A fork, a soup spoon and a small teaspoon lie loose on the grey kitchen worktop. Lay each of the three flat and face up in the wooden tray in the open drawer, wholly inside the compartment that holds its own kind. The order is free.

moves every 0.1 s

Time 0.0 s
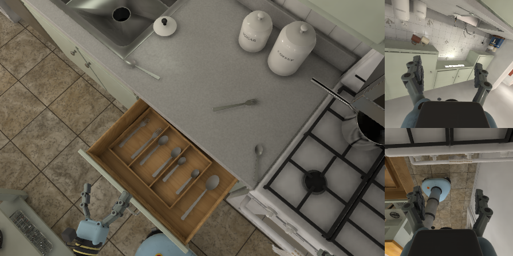C573 R597697211500600500576500435104e548666154 L441693266523507597405522521104e377657157

L500500500500500500487
R500497501502500498500 L503499503498499498500
R502492502506500495500 L508497509494498496474
R502487502509500492500 L513496514490497493500
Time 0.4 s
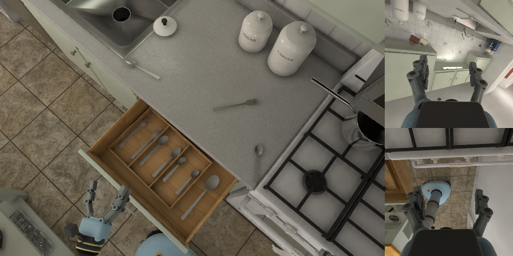C573 R597695211504600505576500435104e547667153 L444692268521512597405527518080e379658158

R502484502511500490500 L517495517487497491478
R502481501512500490500 L520495519485497489500
R501478500513500490500 L522495520484497489480
R500476499513500489500 L523495520484497489500
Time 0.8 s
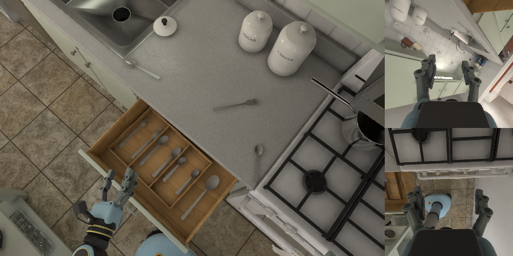C573 R598686212519595524576501435104e543671147 L452689277520529594411544505053e384665166

R499475498512500489500 L523494520484497489480
R497473496512500489500 L522494519484497489500
R496471495512500489500 L523495519484497490480
R495469494512500489500 L524494519484497490500
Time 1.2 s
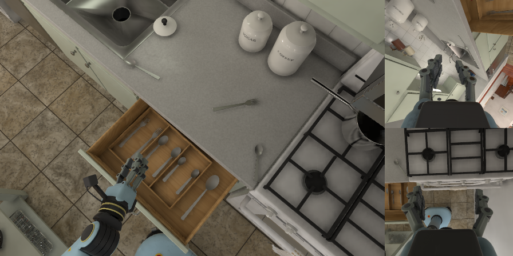C573 R596674210535585540576500435104e537675141 L462687286521547586419557489027e391673181

R494468492513500489500 L525493519484497489481
R493470491512500490500 L525492520485496489500
R492473491510500492500 L526491522486496488481
R495481494506500495500 L528489523487495487500
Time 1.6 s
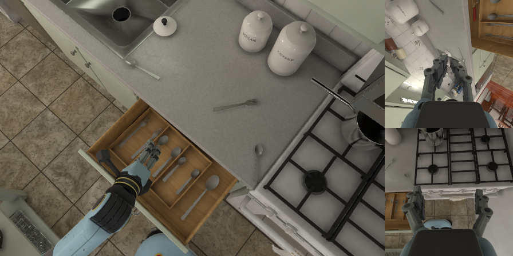C573 R593662206545572553576500435104e532678135 L473684295526560576431566471001e401678201

R498492498 L529489525488494487500
L531489526489494486500
R501501501500500500500 L531488526491493485500
R500500500 L531487526492492485500
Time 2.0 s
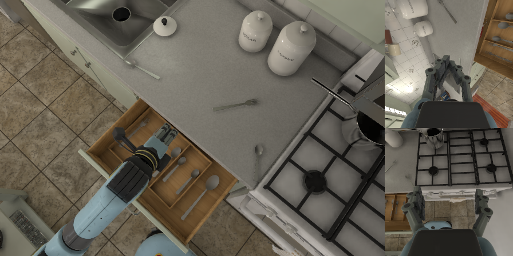C573 R593661207546571553576500435104e532678134 L486679307532565569450573454000e414678217

L532487526492492485500
L532487526493491485500
L532488527493490485500
L533487527493490485500
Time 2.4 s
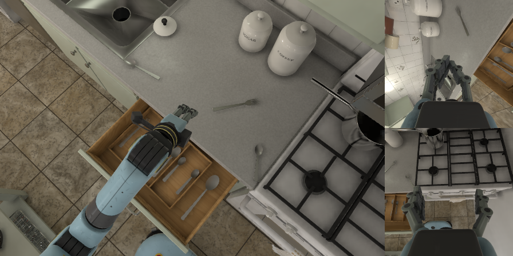C573 R593661206546571553576500435104e532678134 L500674319537565566474575440000e429674228

L533487527493490486500
L532487527493489486500
L533487527493489487500
L533487527492489487500
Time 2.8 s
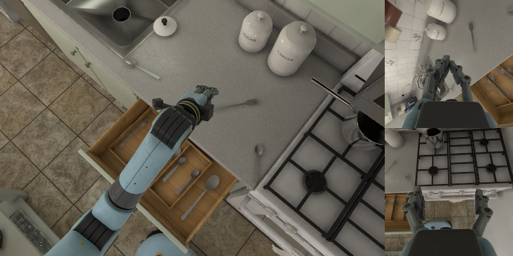C573 R593661206546571553576500435104e532678134 L514668331540565564498571429000e444667238

L533487527492489487500
L532487527491488488500
L532488526491488488500
L529489524492490489500
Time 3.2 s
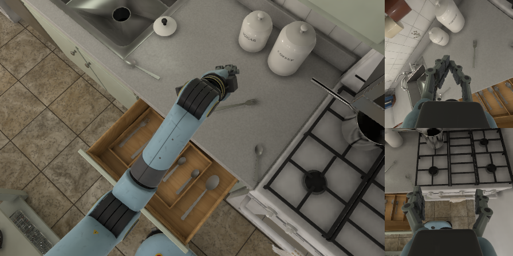C573 R593661206546571553576500435104e532678134 L527663341541567562520560422000e458655247

L525490520494491491500
L516493513496494494500
L507497505
hold
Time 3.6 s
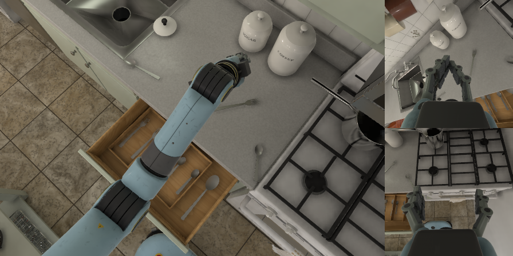C573 R593661206546571553576500435104e532678134 L534660347542567561532552421000e464646252

hold
hold
hold
hold
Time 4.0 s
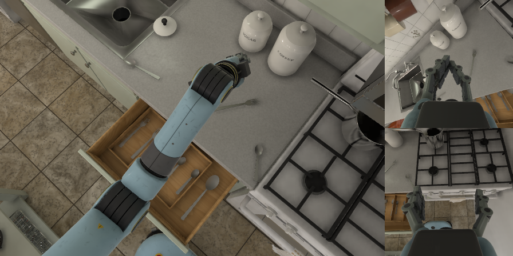C573 R593661206546571553576500435104e532678134 L534661347542567561532552421000e464646252

R500502500 L499502499
R500506500e500507499 L499506499e500507500
R499510499e501512499 L500511500e500512500
R499514499e501517500 L500515500e501516501
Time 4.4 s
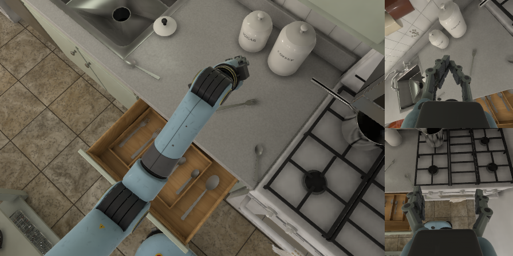C573 R593664206546571553576500435104e532681134 L534664347542567561532552421000e464649252

R500518500e500519500 L500517500e500519500
R500522500e499521499 L500521500e500521500
R500525500e498522497 L500525500e500522499
R500525500e497522496 L500525500e499523499
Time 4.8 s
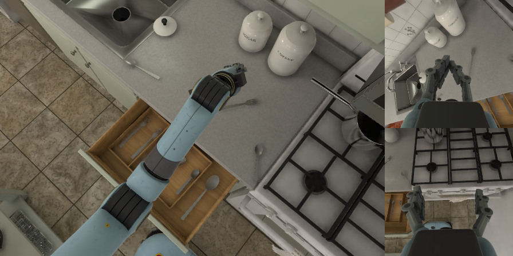C573 R593675206546571553576500435104e531689133 L534674347542567561532552421000e464658252

R500522500e499521498 L499523499e500522499
R499520499e500520499 L499520499e500521500
R499518499e501520500 L499518500e500520500
R500519500e500520500 L500519500e500520501
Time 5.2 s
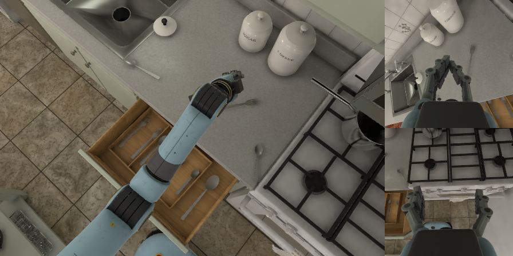C573 R593683206546571553576500435104e531698133 L534683347542567561532552421000e463667252

R500519500e500520500 L500519500e501520500
R500520500e500521499 L500520499e500521500
R499520499e500521500 L500519499e500521500
R499521499e500521499 L500521500e500521500
